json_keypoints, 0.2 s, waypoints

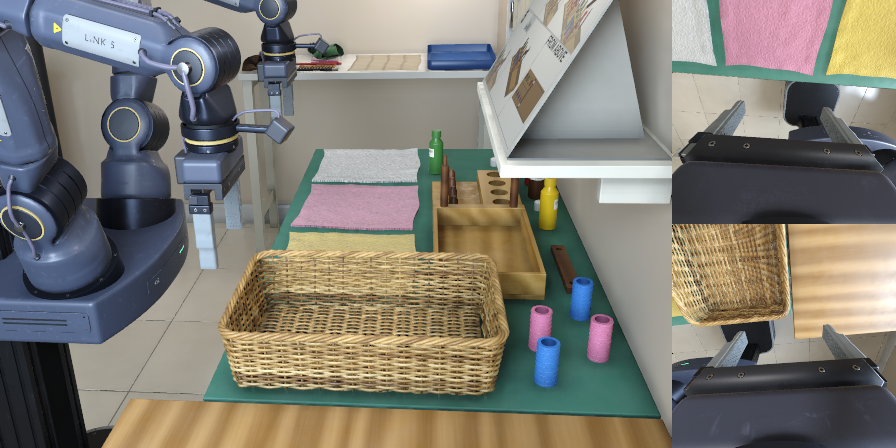R 398 -387 230, 0 0 -100, 0 -100 0, 110. L 351 268 212, 0 0 -100, 0 -100 0, 110. Base. Camera 663 -1234 611, -13 91 -39, 99 12 -4
{"right": {"points": [398.5, -387.1, 349.8, 398.4, -321.7, 230.1, 398.4, -451.7, 229.6]}, "left": {"points": [351.1, 268.0, 332.3, 351.0, 203.5, 212.1, 351.1, 333.5, 212.5]}, "base": [0.0, 0.0, 0.000]}

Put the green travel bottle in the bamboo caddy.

{"right": {"points": [399.6, -384.6, 350.4, 399.5, -319.3, 230.6, 399.5, -449.3, 230.3]}, "left": {"points": [352.1, 270.6, 331.3, 352.1, 205.8, 211.1, 352.1, 335.8, 211.4]}, "base": [20.9, 24.6, 0.000]}
